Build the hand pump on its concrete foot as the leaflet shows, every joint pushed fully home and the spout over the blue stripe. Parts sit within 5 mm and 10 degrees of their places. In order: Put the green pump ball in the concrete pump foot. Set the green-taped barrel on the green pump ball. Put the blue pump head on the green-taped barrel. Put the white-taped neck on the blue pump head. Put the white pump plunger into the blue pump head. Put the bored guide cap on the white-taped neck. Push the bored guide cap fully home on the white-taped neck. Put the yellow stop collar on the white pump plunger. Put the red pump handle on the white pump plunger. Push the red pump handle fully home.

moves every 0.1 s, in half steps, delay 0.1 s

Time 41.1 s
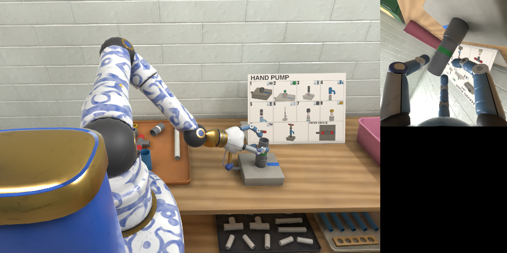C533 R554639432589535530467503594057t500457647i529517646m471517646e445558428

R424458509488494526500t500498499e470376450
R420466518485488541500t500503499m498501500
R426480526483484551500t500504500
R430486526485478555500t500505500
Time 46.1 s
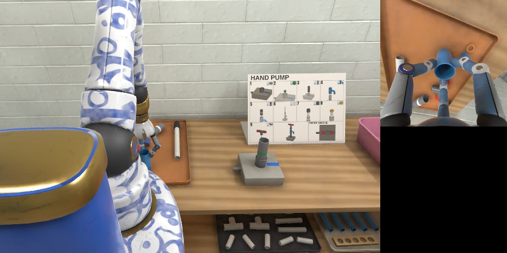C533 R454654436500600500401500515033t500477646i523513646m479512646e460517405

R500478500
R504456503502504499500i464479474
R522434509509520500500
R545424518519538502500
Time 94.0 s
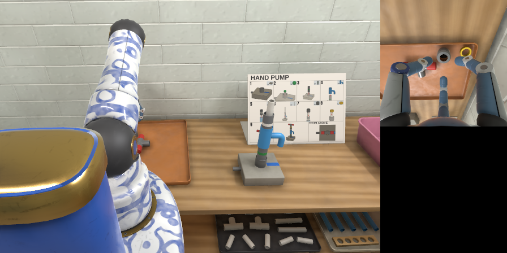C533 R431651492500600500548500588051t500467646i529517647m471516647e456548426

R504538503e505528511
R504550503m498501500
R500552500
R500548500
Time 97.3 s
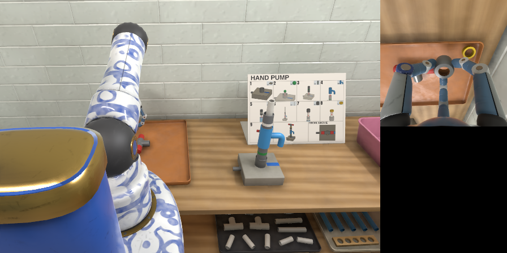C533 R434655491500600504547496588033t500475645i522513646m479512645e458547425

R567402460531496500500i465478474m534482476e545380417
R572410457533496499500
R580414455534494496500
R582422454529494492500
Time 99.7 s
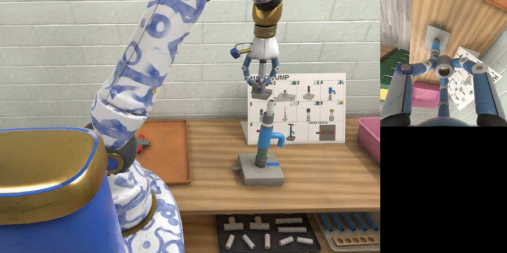C533 R553585434504600505517494598033t500476645i522513646m480513645e501509367

R529504487495500503500
R511502495
hold
hold
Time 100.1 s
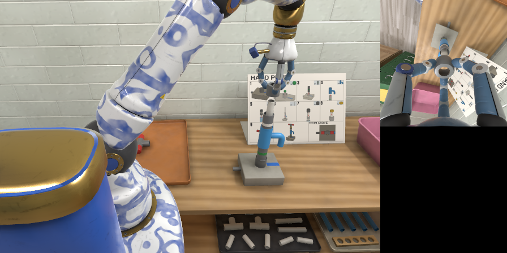C533 R561586430500600500516500599033t500476645i522513646m480513645e508514369

hold
R501506502
R500514504
R499522503
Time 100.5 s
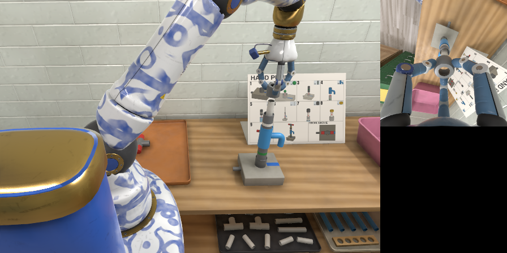C533 R561588431500600500516500599033t500476645i522513646m480513645e508515370

R500524500
R500526500502500499500
R500528500
R500530500
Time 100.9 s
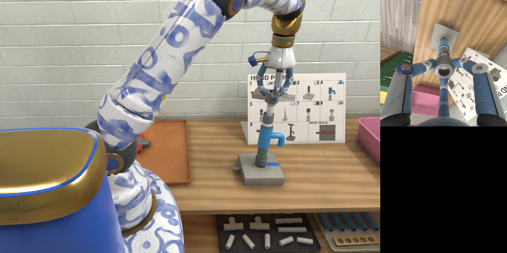C533 R561593431500600500516500599033t500476645i522513646m480513645e509515370

R500532500
R500534500e513510498
R501534502
R500534500
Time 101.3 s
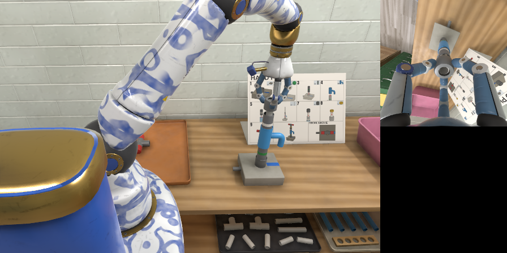C533 R561601431500600500516500599033t500476645i522513646m480513645e511517370

R499536503
R498546501
R500550500
R500532500
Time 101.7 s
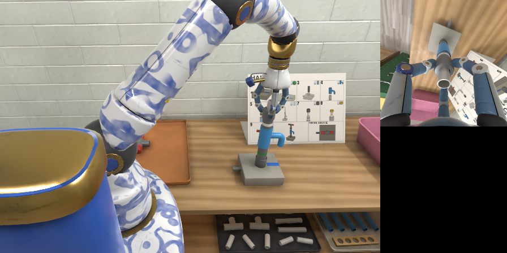C533 R561608431500600500516500599033t500476645i522513646m480513645e512519371

R499518498i464479475m533480476
R500508500
R500498500
R500498500
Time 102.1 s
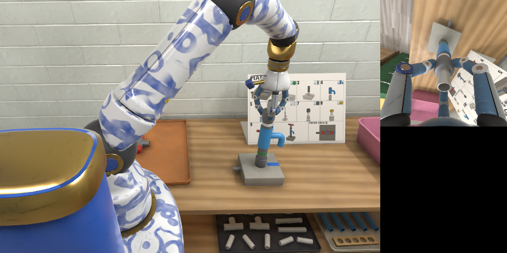C533 R561609431500600501516499599033t500476645i522513646m480512645e513519371

hold
hold
R500496500
R500494500
R500490500
R500488500
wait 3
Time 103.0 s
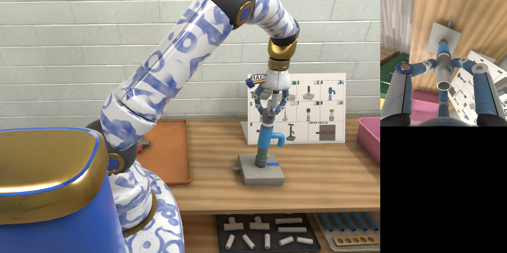C533 R561608431500600500516500599033t500475645i522513646m480512645e512519371

R499512498
R499532498
R497534499
R500530500
R500516500
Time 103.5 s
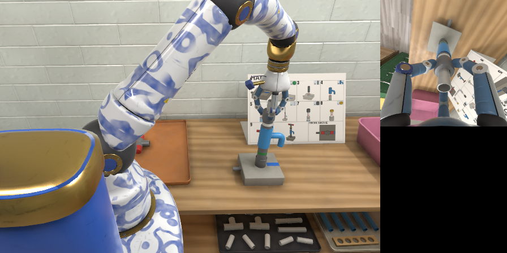C533 R561609431501600501516499599033t500476644i522513645m480512645e513519371

R499502498
R499502498
R499502498
hold
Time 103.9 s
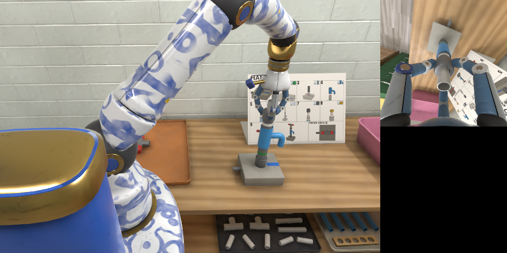C533 R561609431500600501516499599033t500475645i522513646m480512645e512519371

hold
R500518500
R499532498
R499532498498490501500
R500532500498478501500
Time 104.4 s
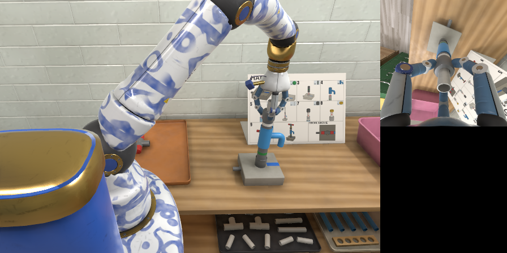C533 R561609431501600501514499599033t500476644i522514645m479512644e513519371

R500532500499474503500
R500532500499474503500e517516494
Re516514496
R502530499496492502500i468477478m536484478
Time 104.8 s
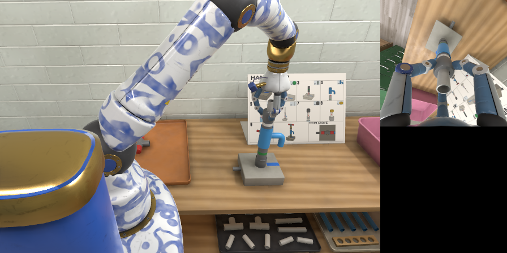C533 R561609431501600501498499600033t500476644i518516644m476508644e514520370

hold
hold
R501534497499514503500
R499540498499526503500
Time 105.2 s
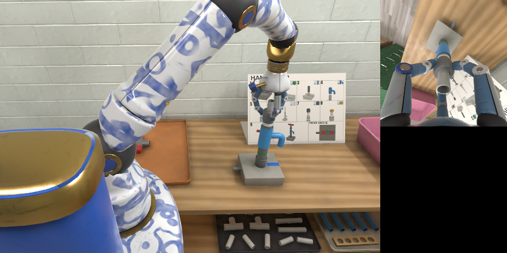C533 R561610431501600501497499600033t500476644i518517644m476508644e514520370

R500542500499532503500
R501542502499534503500
R500532500498534501500
R497526499498532501500i463478475m533484479
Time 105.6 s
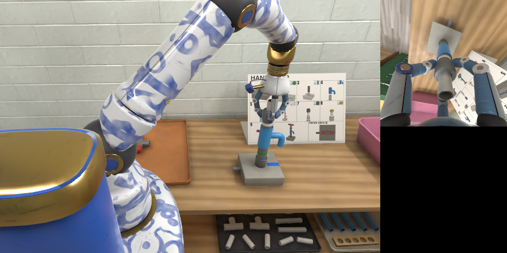C533 R561612431501600501522499597033t500477644i525513646m480510643e513520371

R498526501499522503500
hold
R496526502498504501500
R496526502
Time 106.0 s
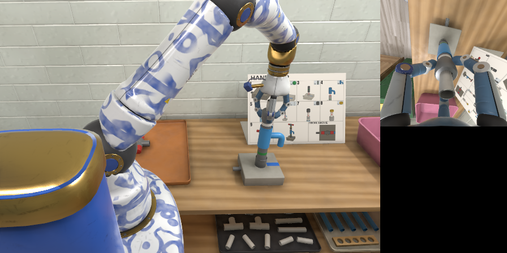C533 R561612431500600501531499595033t500477643i527511646m483512643e513520372

hold
R496524502t500519491i468485483m523485486
R494510505t500507498i488494497m509495497
R492496506t500499500i500500501m500500501
R492494506t500499500m499500500
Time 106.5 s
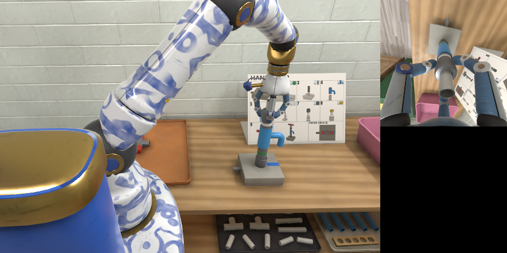C533 R561611431500600501531499595035t500475644i529512647m482512644e512520372

Rt500499499i500501499m499501499
hold
hold
R498496501t500502499m503500499
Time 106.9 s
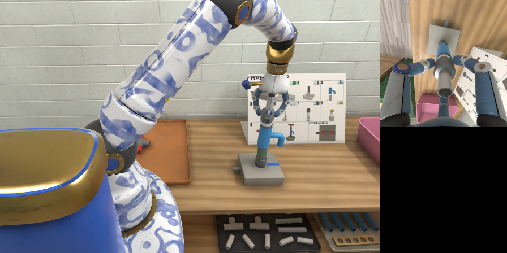C533 R560611432500600500532500595040t500473644i529512646m478513644e512519372

R498490501
R498472501m504499498
R498456501t500503499
R498458501m505498498
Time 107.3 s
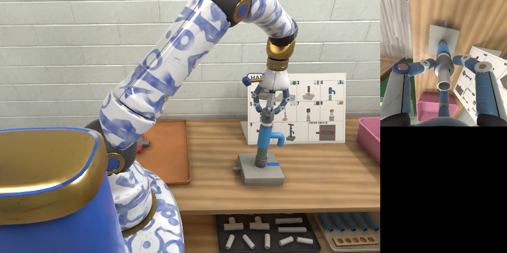C533 R560607432500600500532499595040t500473644i529512646m479514644e511518372

R500470500
Rt500499501i500501500m497501501
R500496500t500495502i500502500m493502503
Rt500494503i499503501m492503504
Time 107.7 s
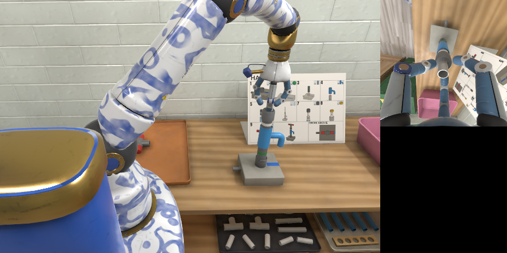C533 R560602432500600500532500595037t500475644i529513646m481513643e510517371

Rt500495502m494502503
Rt500507502i490496501m507495502
Rt500511501i489495500
Ri490495499
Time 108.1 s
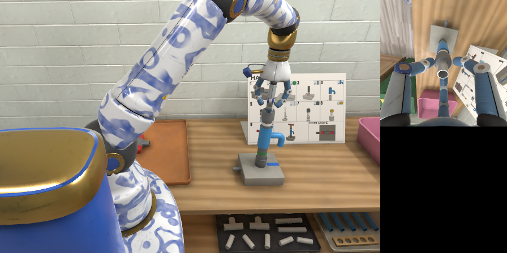C533 R560602432500600500532500595032t500476647i522512647m480512647e510517371

Ri495497499
hold
hold
hold
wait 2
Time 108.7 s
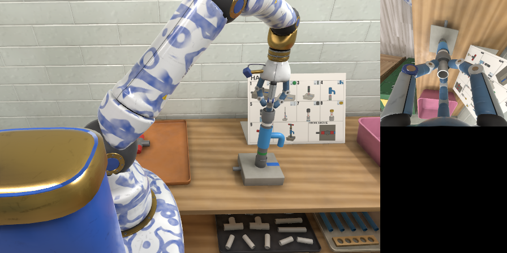C533 R560602432500600500532500595022t500481647i517509646m484510647e510517371

hold
R500502500
R500508500
R500522500
R500532500
R500542500m498501501
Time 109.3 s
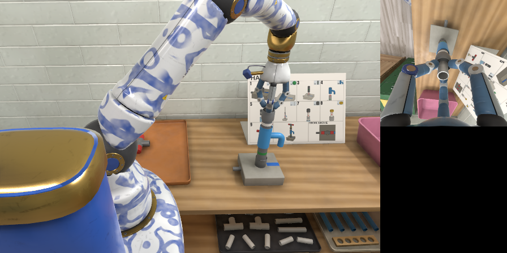C533 R560603432501600501532499595021t500481646i517509646m485509646e510517372

R501550502i500500501m496501502e518518500
R501550502t500497502i501500502m493501503
R501550502t500496504i502500504m492501505
Rt500493506i503499504m492500505
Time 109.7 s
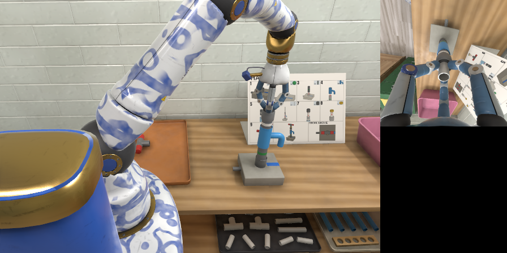C533 R560604432502600501532499595017t500484644i514509645m486509644e511517371

Rt500492507i504499504
hold
hold
hold
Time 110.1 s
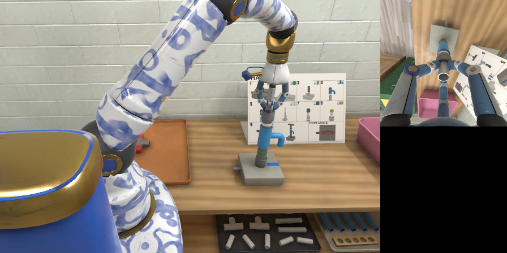C533 R559603431502600500532499595017t500484647i514508646m484508646e511517371

hold
R505504506500500500500
hold
Rt500499497i501502499m501503499
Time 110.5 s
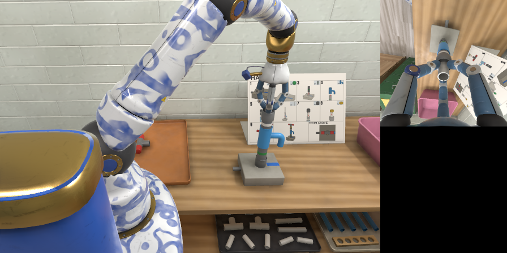C533 R560603432501600500532500595020t500482649i515508648m482508647e510517372

Rt500497496m504501498
Rt500494496
Rt500497495i500502499m502500499
R498502496t500502499i501503500m503499499
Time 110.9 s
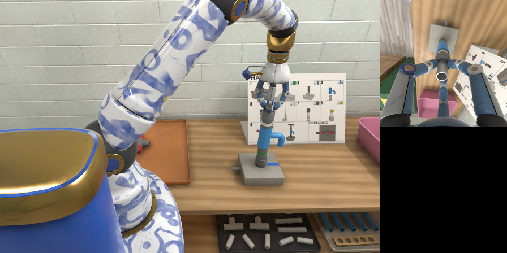C533 R560603432501600500532500595025t500477646i516509646m482510647e510517372

R497500495t500504502i501503501m504499499
R498498492i502503502m504498499
R502498490i502501502
R508498494t500501501i501499502m503497498
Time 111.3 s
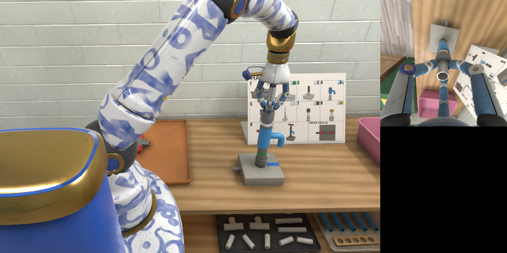C533 R560603431502600500532499595024t500480646i517512647m484510647e510516370

R512500501t500501500i500496501m500499499
R510502506i498495499m498501500
R503502510i496495497m497501501
R496502511i495497496m498501501
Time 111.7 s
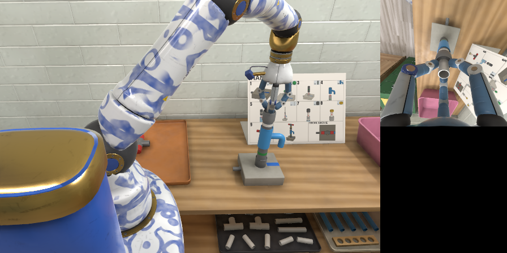C533 R562603431501600500532499595021t500480647i518508648m485509646e511518371

R493502508t500501500i495499496
R491500500t500503500i496502497
R492500493t500504500i499503499
R497500490i502504501
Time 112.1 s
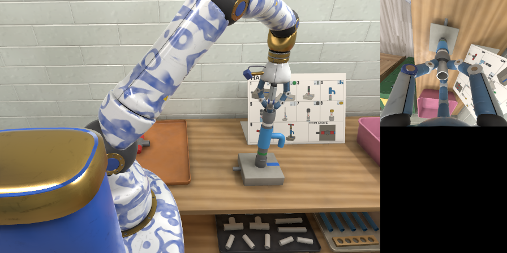C533 R560603432502600500532499595019t500481647i513509644m484509646e510517371

R505500493t500502499i506503504
R507500496t500500499i506500504
R503500501t500498500i503498502
R501500502i500497500
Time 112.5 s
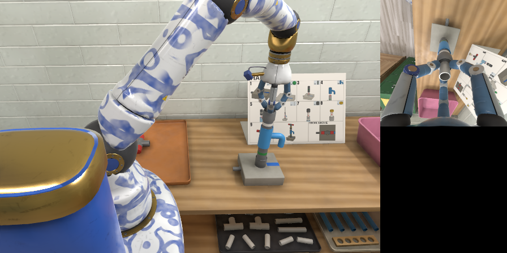C533 R561603431501600500532499595022t500483646i518512647m484509646e510517371

Ri498496498
Rt500499500i496496498
hold
Ri496499499
R500500500i497500499
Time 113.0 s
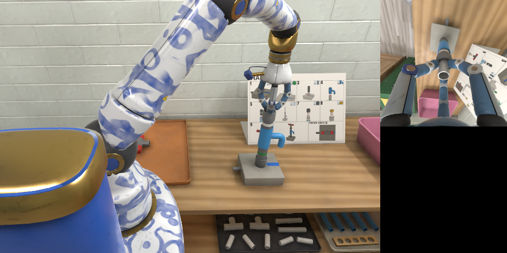C533 R561603431501600500532499595021t500481647i516508646m484509646e510517371

Ri497501499
R499500498i498502499
Ri499502500
Ri501501500
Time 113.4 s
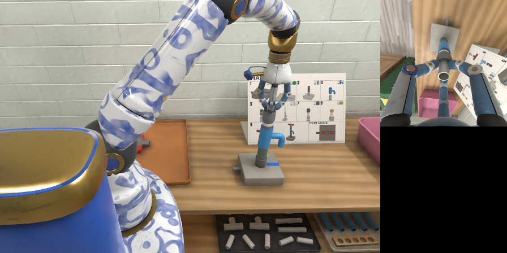C533 R561603431501600500532499595022t500481647i515511646m484509646e510517371

Ri502499500
Ri502498500
Ri502497500
R501500502499500503500i500499500
R500502504i499500500
R500516504499500503500
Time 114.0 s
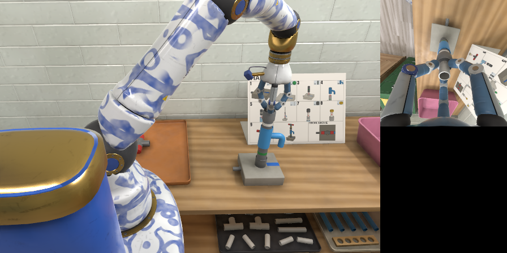C533 R561603431501600500532500595022t500481647i518509647m484509646e511517371

R499530503
R499538498i499501501m499502502
R498546496t500501500i499502502m498504504
R496546497t500502501i500502503
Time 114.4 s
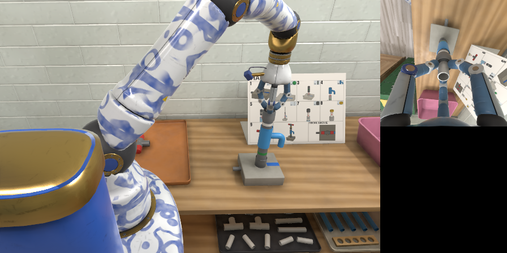C533 R561604432501600500532499595020t500481646i516509645m485508645e511518372

R492546497i498501503m498505504
R495546494t500501502m497505504
R499546489t500499502i498499503m495505505
R506546490
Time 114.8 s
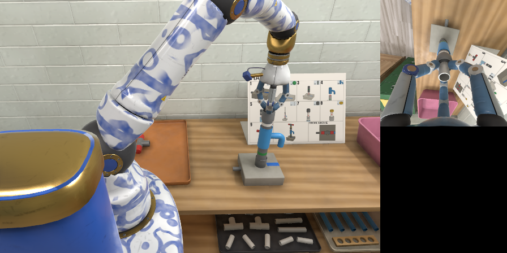C533 R560604431501600501532499595019t500483647i515511645m486509645e510517371

R511546495
R512548501
R509548504
R504548507
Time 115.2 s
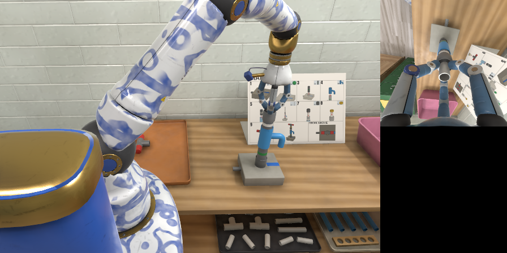C533 R561604431501600501532498595018t500483647i515510646m486509646e511518371

R498548505
R496548500
R494548496
R498548492
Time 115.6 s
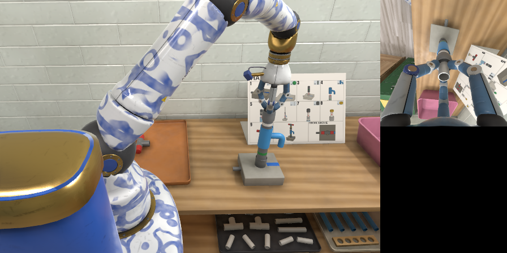C533 R560603431501600501532499595018t500482647i514509646m486508646e510517371

R503548492
R504548496
R504546500
R504534500
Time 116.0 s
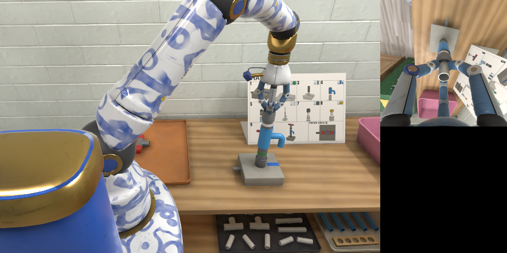C533 R560603431501600501532498595018t500482647i514510646m485508646e510517371

R504520498
R502510499
R503502501t500498498i505500500m496502501
R503502501i508500499m495503501
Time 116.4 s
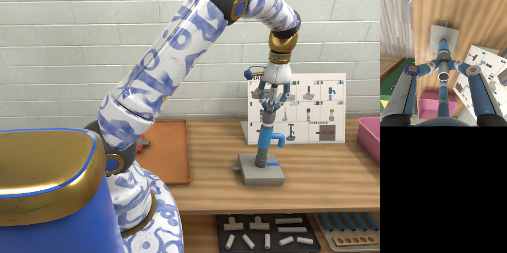C533 R560603431500600500532500595019t500481648i513510647m485509647e510517371

R502502499t500500499i510500499m494503500
Ri503500499m494503500
Ri498500500m495501500
Rt500502500i496501500m504498500
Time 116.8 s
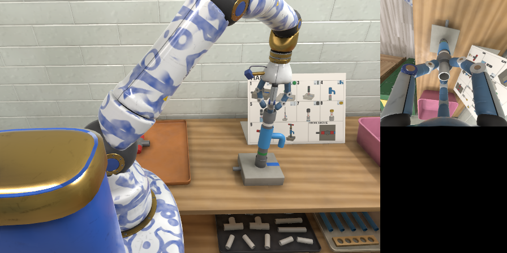C533 R561603431500600500532501595028t500481647i522509646m480512647e511518372

R500500500505500497500i495500500m505498500
R500498500511500495500i496499500m505498500
R499496498514500493500t500503499i497499499m503498498e490482471
R499496498516500492500t500506498i493496497m507495496
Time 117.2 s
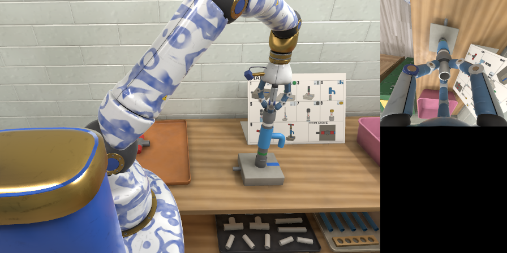C533 R561603431502600504532495595021t500483646i517509646m483510647e509515368

R501496497515500490500t500504499i495498498m504497498
R500498500512500492500t500504498i496498498
R500514500507500496500i496497498m504498498
R500532500m505498498
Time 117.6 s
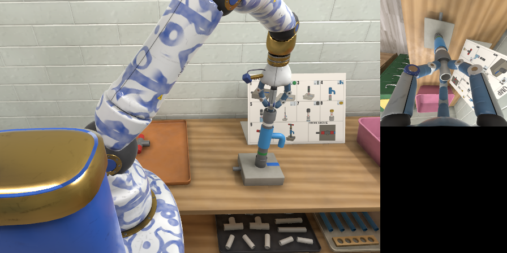C533 R561602431508599513531485594017t500485646i515509646m484509646e507512365

R499538498t500502500
R500542500t500502500i492495496m508495496
R500544500t500505499i487491494m513492493
R501540502t500505499i486489493m514491493
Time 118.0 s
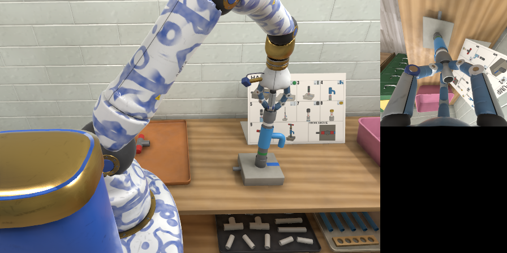C533 R561604431509598516531482593015t500491642i515511644m485510645e507512364

R501526502t500505499i485489493m515490493
R502510504t500506498i484488492m516490492
R502498504m517489491
R501490502t500508497i482488490m518489490
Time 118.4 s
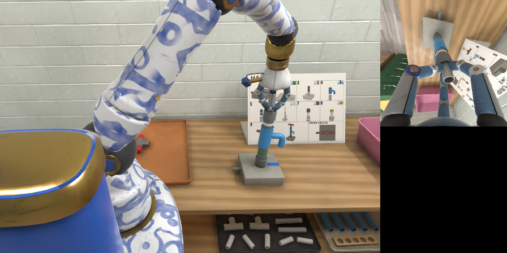C533 R561604431508598515531483593014t500491642i515511645m485509645e507512364

R500488500500500500500t500510495i481488489
Rt500510495i483490491m516492491
Rt500507496i487492493m513494493
Rt500506498i489493495m511496495
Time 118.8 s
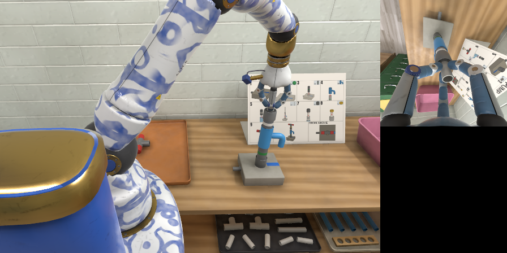C533 R561602431508599515531483594014t500489644i515510645m485508645e506512364

Rt500491500i506504500m493504500
Rt500489497i508505498m492504498
Rt500490497m492504498
Rt500484500i510505499m490506499
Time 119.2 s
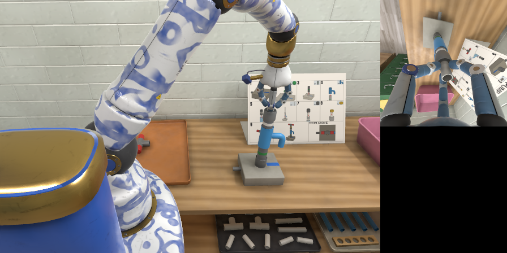C533 R561602431508599515531483594027t500481642i520513644m480510644e506512364

Rt500485504i511506502m489507502
Rt500489504i508504502m492505502
Rt500495503i504502502m496503502
hold
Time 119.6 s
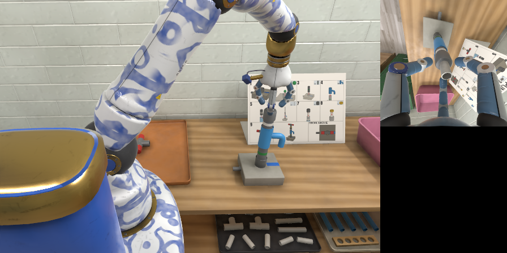C533 R561602431508599515531483594055t500465646i530518646m469517646e506512364

hold
hold
R502504504495500503500
R504506507487500506500
R505510511481500512500
